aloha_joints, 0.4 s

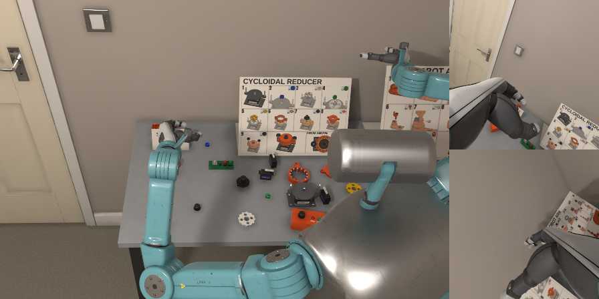R joints 30 129 16 133 -113 75 0, 487 -389 503, 97 8 -22, 4 -98 -20, 96, tips 15 -12 123, 21 106 124, 4 106 125. L joints 63 43 -11 112 69 -73 79, 588 201 380, 23 -88 -41, -97 -26 2, 30, tips 15 -15 125, 15 -76 126, 6 -43 74. Torso joints 205. Base. Camera -226 641 1216, 59 -40 -70, -54 -84 4
[1.104, 0.755, -0.193, 1.958, 1.198, -1.270, 1.373, 0.31, 0.015, -0.015, 0.125, 0.015, -0.076, 0.126, 0.006, -0.043, 0.074, 0.518, 2.245, 0.283, 2.327, -1.967, 1.303, -0.001, 1.00, 0.015, -0.012, 0.123, 0.021, 0.106, 0.124, 0.004, 0.106, 0.125, 0.205, 0.000, 0.000, 0.000]

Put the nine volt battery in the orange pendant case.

[0.992, 0.821, -0.215, 2.063, 0.898, -1.321, 1.618, 0.23, 0.015, -0.022, 0.124, 0.016, -0.070, 0.125, 0.006, -0.044, 0.074, 0.518, 2.246, 0.283, 2.328, -1.967, 1.303, 0.000, 1.00, 0.015, -0.012, 0.123, 0.021, 0.106, 0.124, 0.004, 0.106, 0.125, 0.205, 0.000, 0.000, 0.000]
